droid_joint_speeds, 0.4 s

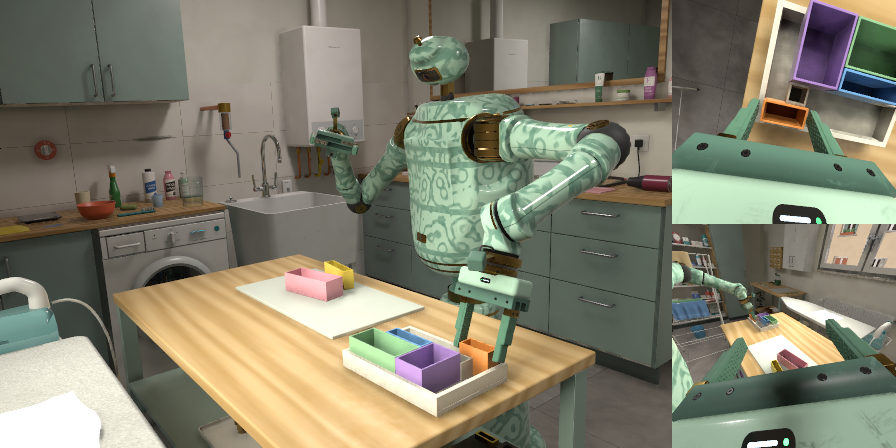R joints 31 34 -5 142 -111 71 -46, 374 -85 350, 30 95 -7, 92 -27 30, 110. L joints 96 100 -109 87 -108 58 -5, 363 667 54, 33 12 -94, 36 -93 0, 67. Torso joints 339. Base. Camera 795 1390 425, -27 -94 -19, -96 28 -5

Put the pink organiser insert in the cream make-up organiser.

[0.00, 0.00, 0.00, 0.00, 0.00, 0.00, 0.00, 0.00, 0.05, 0.10, 0.30, 0.19, -0.19, 0.43, -0.15, 0.40, -0.001, 0.000, 0.000, 0.000]
